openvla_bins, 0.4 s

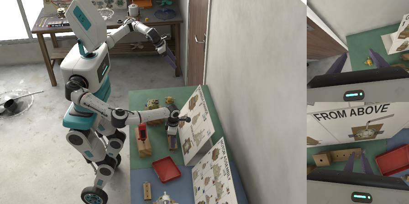R 119 249 1920, 4 77 63, -19 63 -75, 24. L 141 -267 2181, 57 65 51, -3 63 -77, 90. Base. Camera 1456, -4 -77 -63

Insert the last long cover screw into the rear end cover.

128 128 128 128 129 129 0 128 128 128 128 128 128 180 128 128 128
